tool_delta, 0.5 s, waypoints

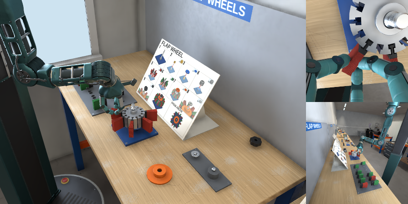R -158 675 926, 2 100 7, -18 7 -98, 11, tips 0 -21 152, 8 5 151, -10 6 151. Base. Camera 765, 0 56 83, 100 0 0

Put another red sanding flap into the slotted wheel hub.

R501510500499499487489t500514493i497491497m501492497 B500500500
